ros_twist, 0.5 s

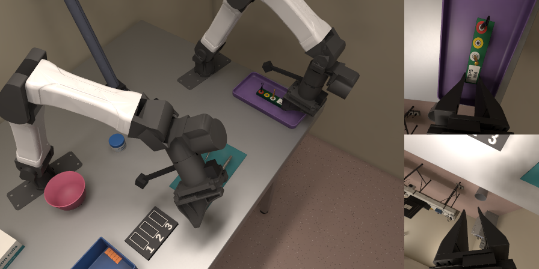R 473 -110 916, 65 -8 -75, -48 73 -49, 26. L 359 356 817, -11 -3 -99, -12 99 -2, 25. Camera 710 -277 1604, -46 38 -80, 69 73 -4

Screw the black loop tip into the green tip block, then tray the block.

right_twist: {linear: {x: 0.000, y: 0.000, z: 0.000}, angular: {x: 0.00, y: 0.00, z: 0.00}}
right_gripper: {position: 0.026}
left_twist: {linear: {x: -0.004, y: -0.001, z: 0.001}, angular: {x: 0.00, y: 0.02, z: -0.01}}
left_gripper: {position: 0.040}
